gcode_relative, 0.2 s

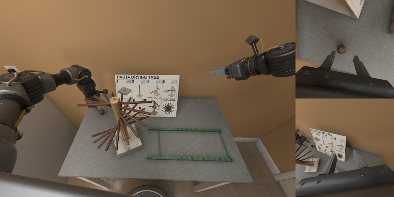R 611 -231 427, 59 49 -64, 64 -77 0, 51. L 580 414 86, 0 -2 -100, -98 -19 0, 56. Base. Head 8 48. Camera 129 11 743, 66 9 -74, 14 -99 0

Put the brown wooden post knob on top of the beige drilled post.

T2 G91 G1 X-0.1 Y2.7 Z-15.6 A0.6 B0.2 C-0.4 S56.5
